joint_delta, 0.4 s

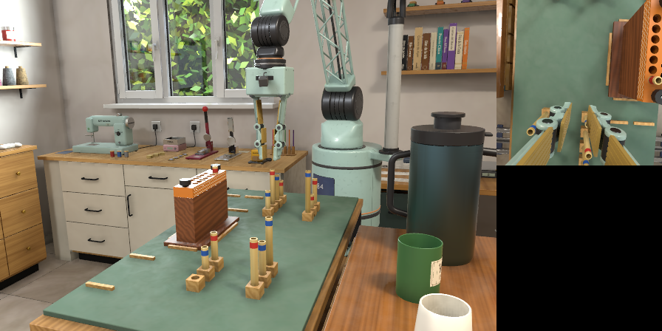R joints -25 23 118 0 37 -6, 607 269 233, 3 1 -100, 52 -86 1, 30. Torso joints 175. Base. Camera 1356 1271 453, -54 -81 -20, -83 56 -3

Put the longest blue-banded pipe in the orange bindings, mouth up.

R433480554508483705500 B500500500
